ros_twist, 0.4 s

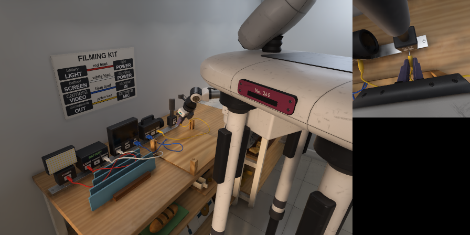R 717 16 62, 44 20 -88, 42 -91 0, 10. Base. Camera -280 520 606, 82 -40 -42, -43 -90 1

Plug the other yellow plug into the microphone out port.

twist: {linear: {x: 0.027, y: 0.014, z: 0.001}, angular: {x: 0.00, y: 0.00, z: 0.00}}
gripper: {position: 0.000}
cmd_vel: {linear: {x: 0.000, y: 0.000}, angular: {z: 0.000}}
